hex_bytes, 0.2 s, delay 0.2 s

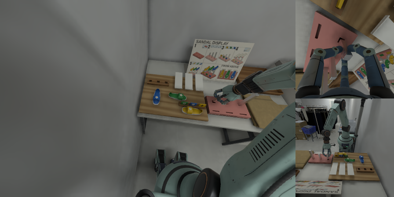R 486 570 354, 3 96 28, 13 -28 95, 17, tips 0 -15 145, 16 7 146, -15 8 145. Base. Camera 1465, 0 85 52, 100 0 0

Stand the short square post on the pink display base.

7FF7E8852800800800FC2800800800800800800800800800800800800
